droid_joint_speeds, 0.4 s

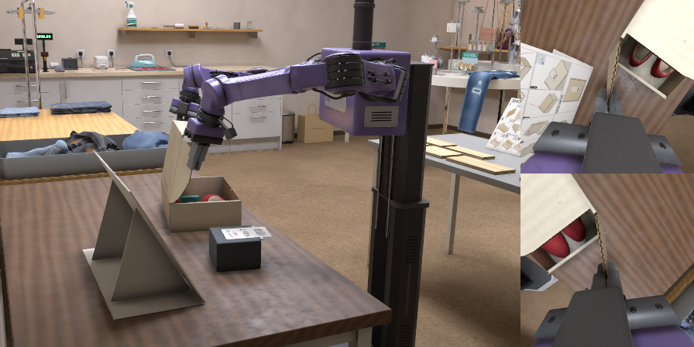R joints 72 46 109 92 -80 -93 4, 607 -193 1012, 30 15 -94, 89 -40 22, 6. L joints 104 50 68 93 -67 -70 -4, 601 222 1012, 29 -16 -94, -89 -42 -21, 6. Torso joints 816. Base. Camera 782 1820 1379, -22 -95 -24, -98 22 2

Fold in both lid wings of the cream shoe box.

[0.06, -0.08, -0.23, 0.42, -0.36, -0.13, 2.33, 1.00, 0.20, -0.19, -0.24, 0.44, -0.51, 0.00, 2.51, 1.00, 0.000, 0.000, 0.000, 0.000]
